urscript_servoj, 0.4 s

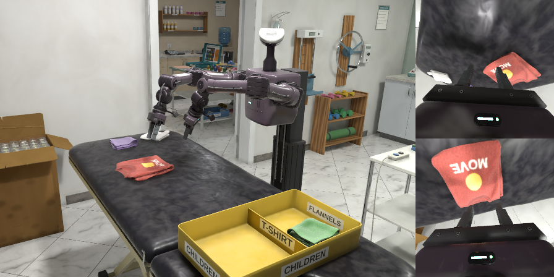R joints 97 16 -92 61 -69 -4 132, 692 -50 1010, 39 17 -90, -8 99 15, 51. L joints 107 27 -102 100 -60 10 124, 513 -16 1011, 16 -36 -92, 70 70 -15, 51. Torso joints 722. Base. Camera 1182 1661 1576, -40 -86 -31, -91 42 2
servoj([1.6845, 0.2804, -1.6101, 1.0658, -1.2020, -0.0688, 2.3052]) # right
rq_move(138) # right
servoj([1.8737, 0.4665, -1.7860, 1.7442, -1.0420, 0.1829, 2.1671]) # left
rq_move(137) # left
set_torso([0.722])
set_base([0.000, 0.000, 0.0000])

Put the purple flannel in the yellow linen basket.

servoj([1.6843, 0.2791, -1.6105, 1.0636, -1.2017, -0.0683, 2.3043]) # right
servoj([1.8734, 0.4663, -1.7863, 1.7431, -1.0416, 0.1833, 2.1663]) # left
set_base([0.013, -0.120, -0.0164])
